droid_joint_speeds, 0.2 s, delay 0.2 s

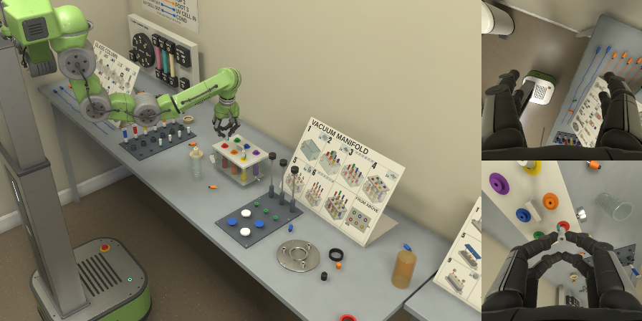R joints 21 9 51 50 137 142 -51, 558 -322 182, 7 19 -98, -93 36 0, 7, tips 18 -11 146, 18 12 146, -18 6 144, -18 -6 144. L joints 85 10 78 27 114 155 -133, 121 687 285, 0 -1 -100, 95 32 0, 126, tips 18 74 147, 18 -74 147, -18 -74 147, -18 74 147. Torso joints 788. Base. Camera -418 -1652 1204, 51 64 -58, 78 -62 0

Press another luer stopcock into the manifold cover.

[0.05, 0.10, -0.21, -0.01, 0.15, -0.22, 0.08, 1.00, 0.000, 0.000, 0.000, 0.000, 0.000, 0.000, 0.000, 0.000, 0.000, 0.000, 0.000, 0.000, 0.00, 0.00, 0.00, 0.00, 0.00, 0.00, 0.00, 0.00, 0.000, 0.000, 0.000, 0.000, 0.000, 0.000, 0.000, 0.000, 0.000, 0.000, 0.000, 0.000, 0.000, 0.000, 0.000, 0.00]
